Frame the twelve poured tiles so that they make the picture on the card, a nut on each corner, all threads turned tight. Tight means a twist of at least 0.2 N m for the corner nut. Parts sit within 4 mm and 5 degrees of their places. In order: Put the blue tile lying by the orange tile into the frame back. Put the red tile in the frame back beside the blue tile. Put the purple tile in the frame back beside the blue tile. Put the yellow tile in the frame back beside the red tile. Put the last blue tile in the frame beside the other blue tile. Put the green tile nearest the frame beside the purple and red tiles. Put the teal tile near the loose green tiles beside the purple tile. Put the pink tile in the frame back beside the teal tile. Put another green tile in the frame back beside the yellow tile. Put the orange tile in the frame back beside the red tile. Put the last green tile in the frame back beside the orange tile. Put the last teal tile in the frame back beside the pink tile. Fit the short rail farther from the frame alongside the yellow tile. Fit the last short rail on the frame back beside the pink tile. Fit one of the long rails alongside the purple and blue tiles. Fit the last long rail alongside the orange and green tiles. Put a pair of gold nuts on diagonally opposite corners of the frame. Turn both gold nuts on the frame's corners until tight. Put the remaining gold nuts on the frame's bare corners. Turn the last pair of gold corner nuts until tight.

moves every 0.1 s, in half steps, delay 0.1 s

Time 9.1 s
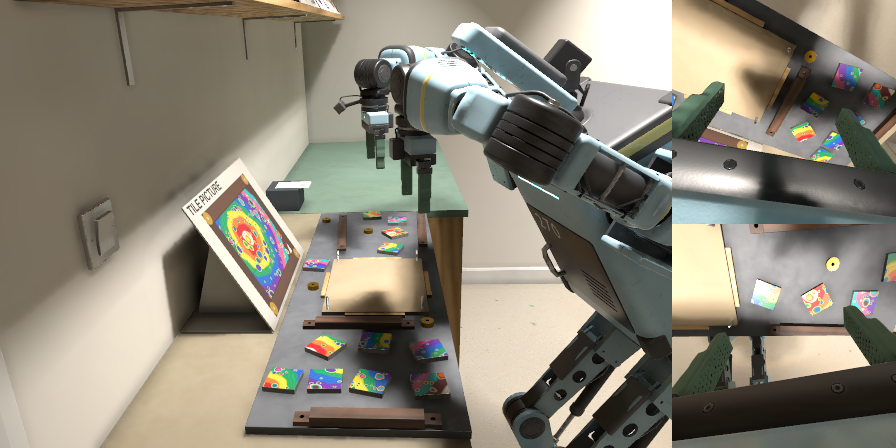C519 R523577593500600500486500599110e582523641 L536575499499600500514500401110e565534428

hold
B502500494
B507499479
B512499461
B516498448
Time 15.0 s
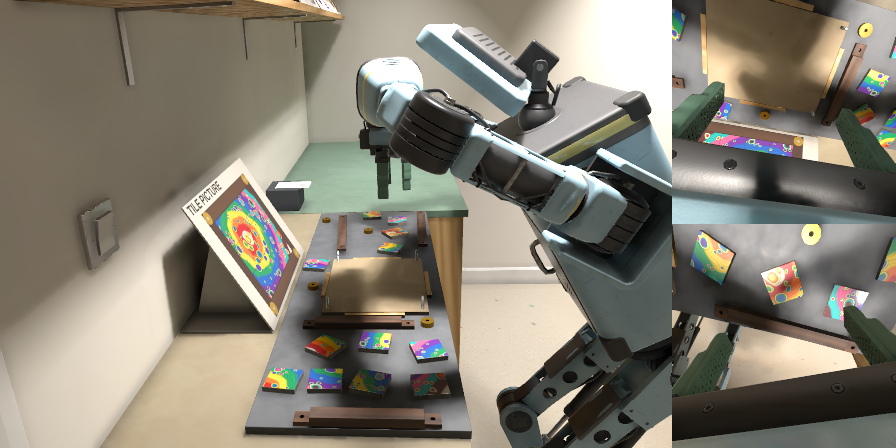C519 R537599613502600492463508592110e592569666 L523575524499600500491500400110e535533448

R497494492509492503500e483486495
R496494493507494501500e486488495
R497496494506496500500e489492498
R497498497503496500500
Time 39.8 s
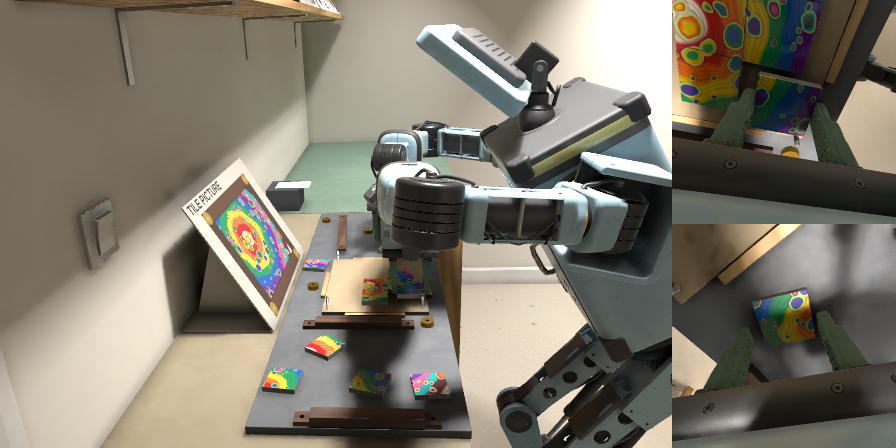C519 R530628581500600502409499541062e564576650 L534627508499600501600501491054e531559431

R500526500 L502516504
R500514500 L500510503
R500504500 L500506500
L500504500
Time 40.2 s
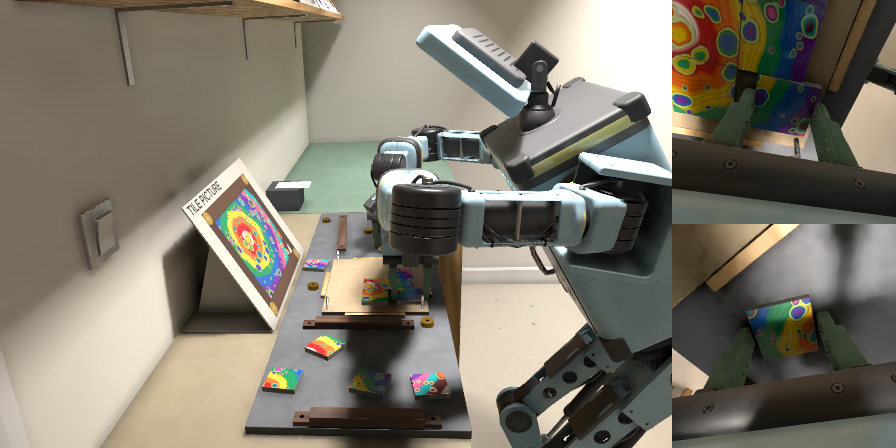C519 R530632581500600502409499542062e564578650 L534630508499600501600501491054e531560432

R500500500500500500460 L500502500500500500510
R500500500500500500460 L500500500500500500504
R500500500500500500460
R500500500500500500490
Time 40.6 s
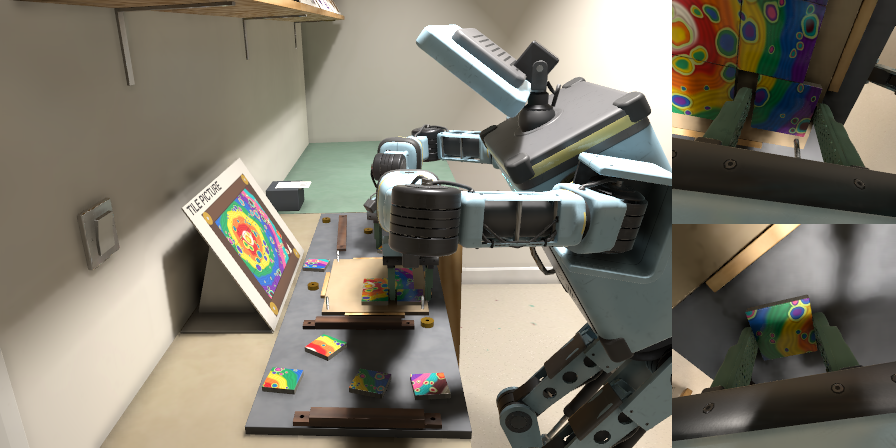C519 R530632581500600502409499542054e564578650 L534630508499600501600501491058e531560432

R500500500500500500490
R500500500500500500490
L500500500500500503500
L500494500502500516500
L499488501502500527500e503474506
L492490500501500520500
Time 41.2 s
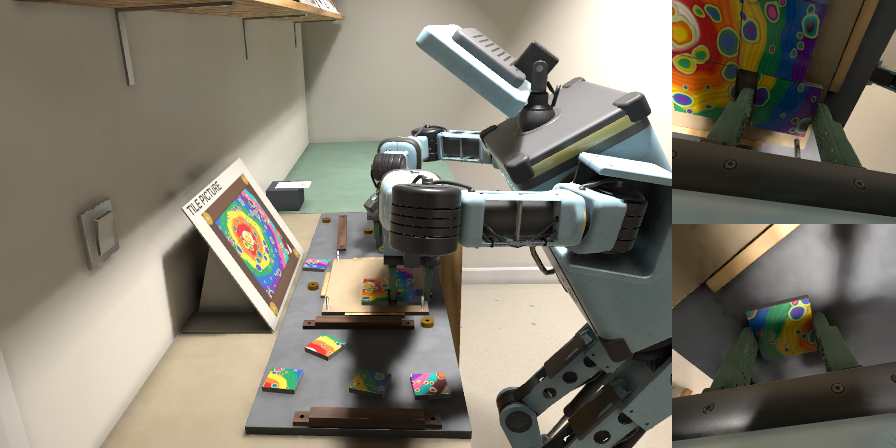C519 R530632581499600502409499541053e564578650 L534629508491600502599509491058e531558432

L483496501
L480500501
R500498500 L483502501
R500482500e500484500 L489500500
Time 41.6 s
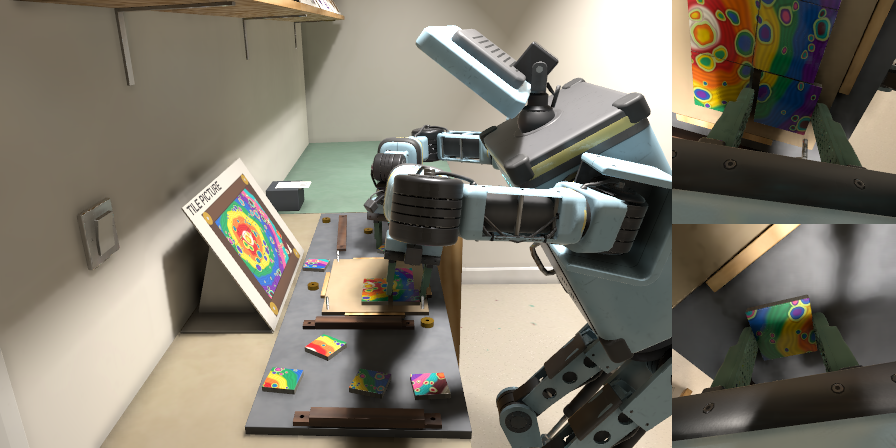C519 R530632581500600502409499541053e564578650 L531628509486599502599514491058e531557432

R500462497499498501500 L494500500
R494450486500482500500
R492450473500462500500 L500500500
R486466457500442500500 L500488500
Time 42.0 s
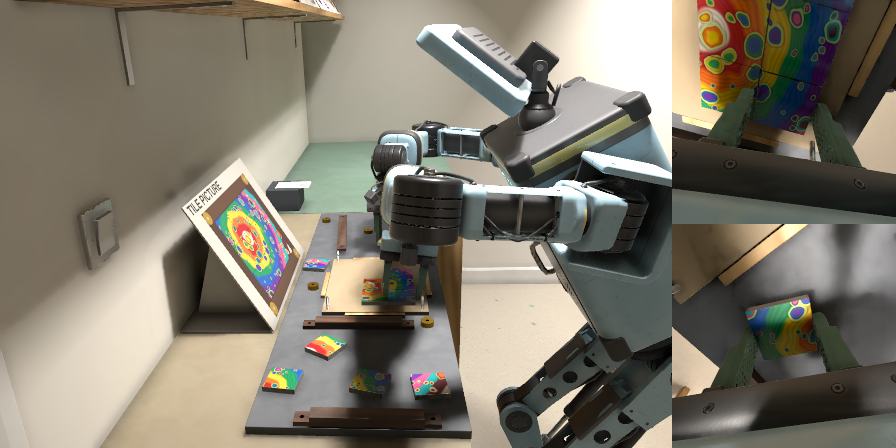C519 R530625580499600501407499536053e563574650 L530628509486599502599514491058e531557432

R483488448500428500500 L504476496501502501505
R483498443500422500500e458496455 L505468480500510500500
R483500443500422500500e460496455 L503466459496524499500
R483500443500422500500e463498454 L502476431493540496500
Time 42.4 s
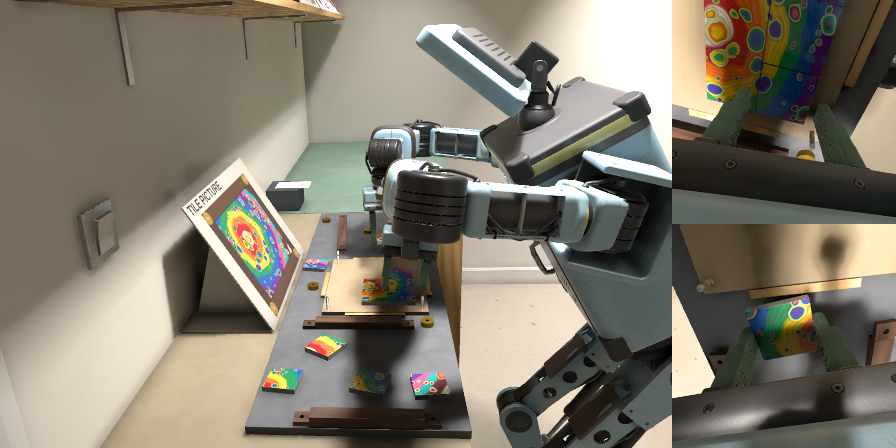C519 R527621569499600501401500487053e554573641 L530624507486599502598515488063e532555430

R484502444500422500500 L503492407491554495500
R483500443499422501500 L504500394491560495500
R483500443499422501500 L504500391494562495500
R483500445500422500500 L504500394494562495500
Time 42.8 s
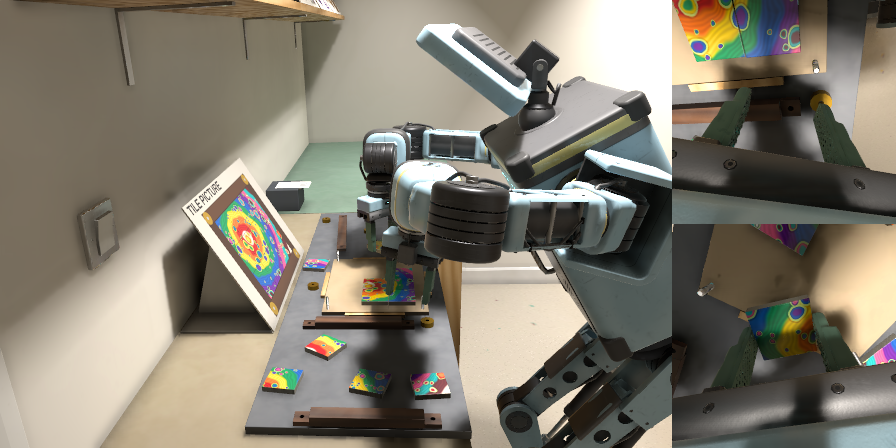C519 R523621557500600501425500434053e547573630 L531621488489599502587510452063e543556411

R483500445501422501500 L504500394491562495500e584520420
R484502450499428501500 L504500394493562493500e588518429
R486504457499440501500 L504500394494562495500
R491514472500460500500e489500473 L504500394496562496500
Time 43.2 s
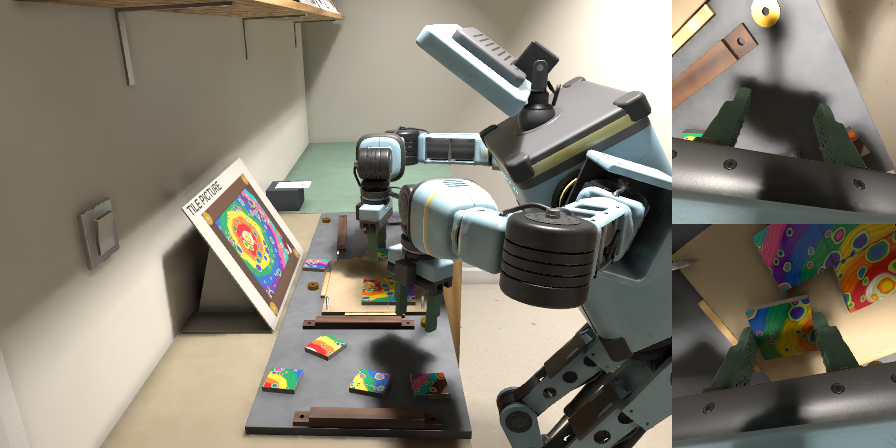C519 R519621544499600501479501402053e540574617 L532621462494600502552504415063e568563389

R494524486500478500500 L504502397497562494500
R498518496 L504504405496556493500
L504508419497548494500
L500516448497532497500
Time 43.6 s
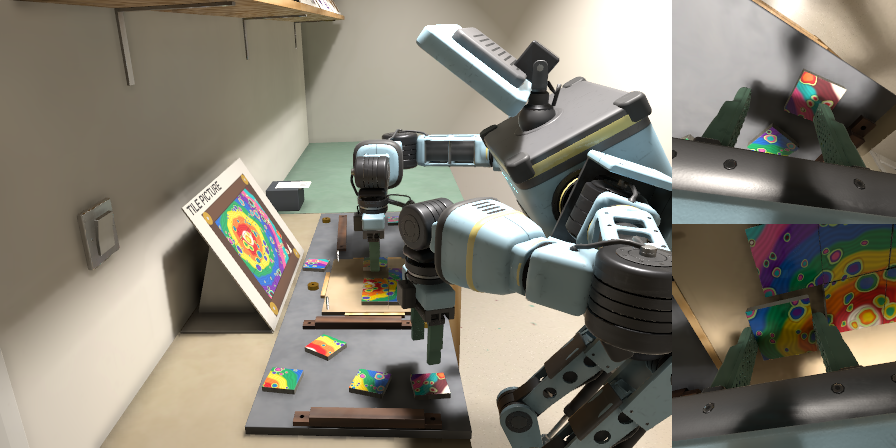C519 R518624541499600501494501400053e539575615 L533621443498600501516502401063e582568382

L499524475499516499500
L500518492
hold
hold
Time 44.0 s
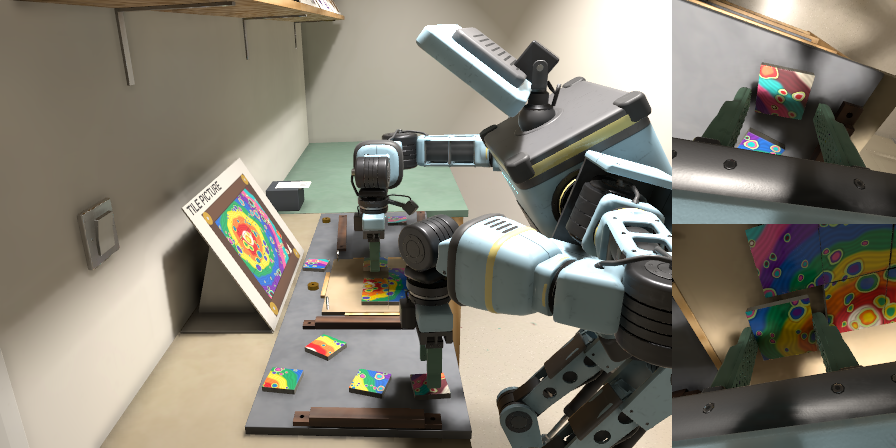C519 R518624541499600501493501400053e540575615 L533625436500600501500501400063e588571380

hold
R500512500500498503500 L500516503500498500500
R499522501 L500534503500496500500
R501522501 L500536503
R503516500 L500526500
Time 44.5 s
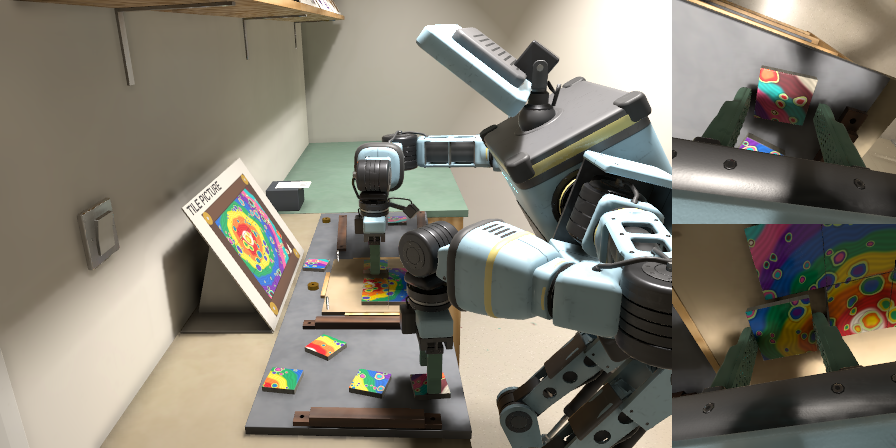C519 R518627541498600501494501400053e540576616 L533630436500600501502501400063e587572380

R503510500 L500514500
R500506500
R500502500
hold
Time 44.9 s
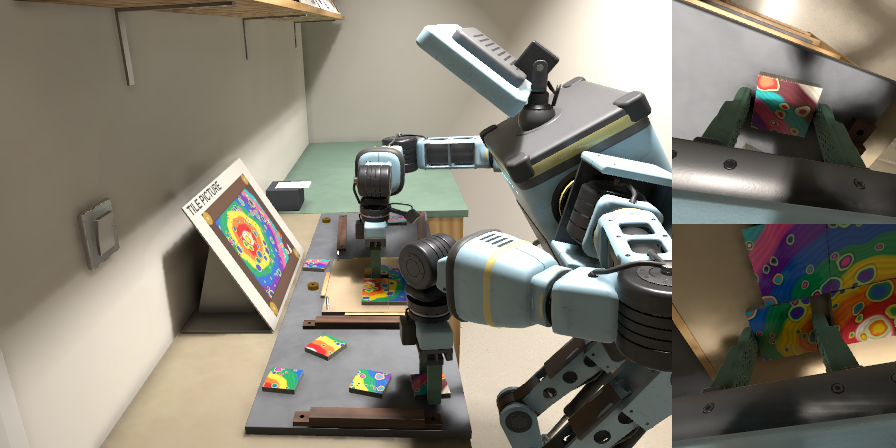C519 R519629541498600501494501400053e540577616 L533632436500600501502501400063e587572380

R500500500500500500510 L500500500499498501460
R500500500500500500504 L500500500499498501460
L500500500500500500460
L500500500500500500490
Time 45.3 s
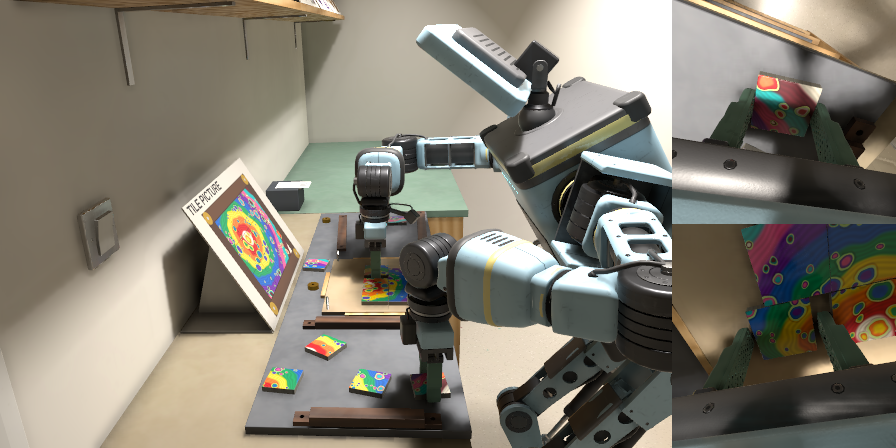C519 R518629541498600501494501400058e540577616 L533632436499600500503500400054e587572380

L500500500500500500490
L500500500500500500490
R500498500499500501500
R500494500484502502500
R500488500473502502500 L500498500
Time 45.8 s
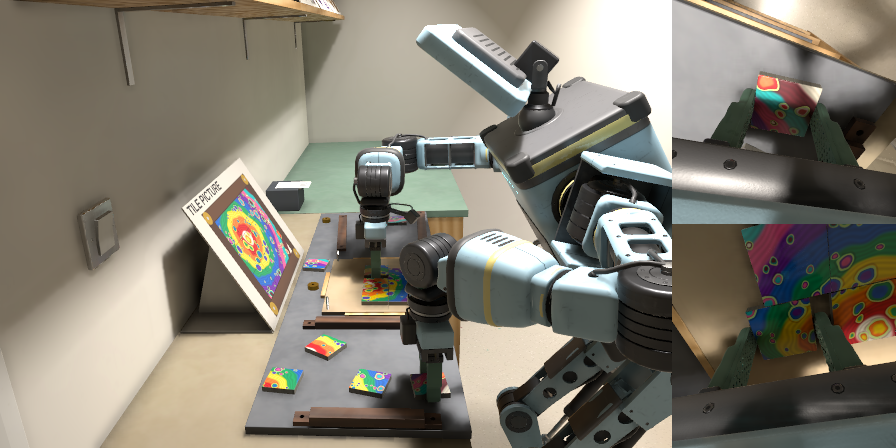C519 R519629541498600501494501400057e540577616 L533632436499600500503500400054e587572380

R501492493480500501500 L500482500
R499496483 L500464503
R499500477 L499448516501494499500
R498502482 L500444535501486499500
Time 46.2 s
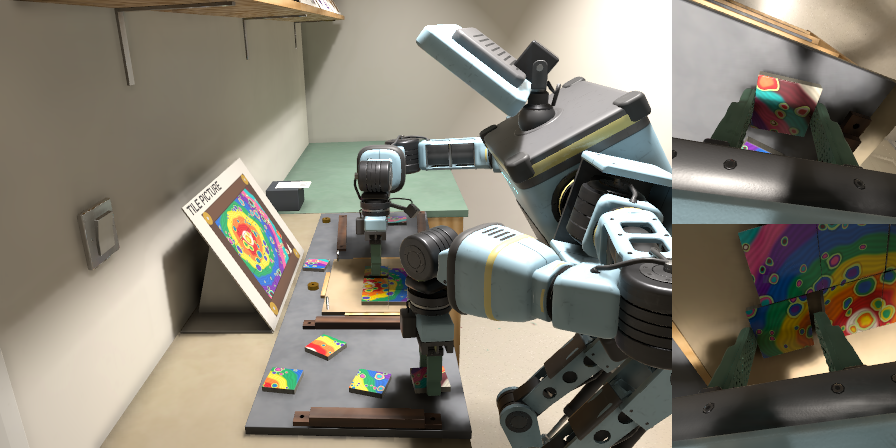C519 R519628539497599488494488401057e542580621 L533628436499600500503500400054e587571380

R497502489e495502490 L498460567500476500500e443468520
R500500494e499496499 L499484592500468500500
R500500497 L499496603500464500500
R500498500 L502500603500462500500
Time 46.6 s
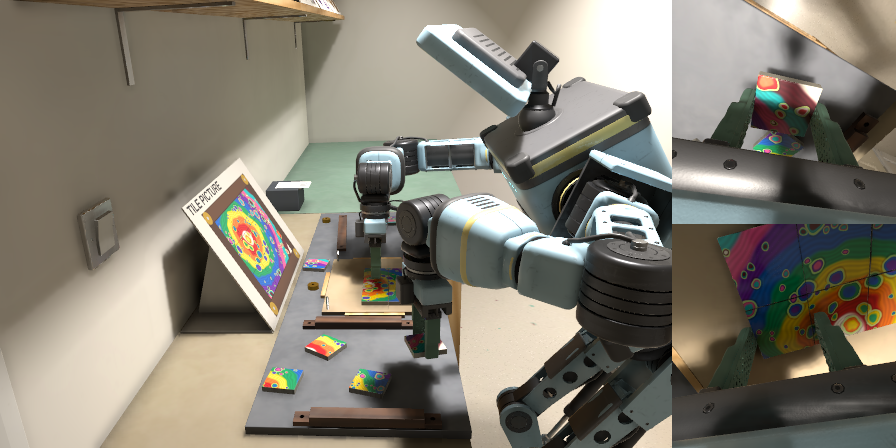C519 R518628536497599488494488401057e541579618 L533620449499600500520500402054e576565385

R500488503 L502500603500462500500
R499476507499500501505 L501500605503462500500
R486468515500502500500 L501500605503462500500e418468579
R473468526503504500500 L501500605501462501500
